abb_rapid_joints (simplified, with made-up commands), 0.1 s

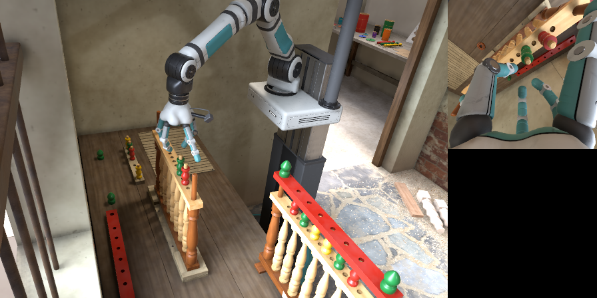R joints -29 36 79 -2 64 32, 617 303 408, 5 -2 -100, 100 -2 5, 38, tips 0 -27 146, 113 -37 129, 16 22 146, -16 22 147, -111 -36 131. Torso joints 866. Base. Camera 890 1251 1004, -36 -77 -52, -92 38 7
MoveAbsJ [-29.3,35.6,78.7,-2.4,63.5,31.7], v10, fine, tool0;
g_MoveTo 38.1;
Set_thumb [0.0,-27.2,146.3];
Set_index [113.0,-36.9,128.9];
Set_middle [15.5,21.5,146.2];
Set_ring [-16.2,22.3,146.8];
Set_little [-111.3,-36.2,130.6];
Set_torso [866.1];
Set_base [0.0,0.0,0.0];

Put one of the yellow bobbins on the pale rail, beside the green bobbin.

MoveAbsJ [-24.6,34.5,79.1,-2.3,62.8,30.2], v300, fine, tool0;
g_MoveTo 38.4;
Set_thumb [0.0,-27.7,145.8];
Set_index [113.4,-37.2,128.6];
Set_middle [15.9,21.4,145.6];
Set_ring [-15.8,21.9,146.3];
Set_little [-113.5,-37.1,128.4];
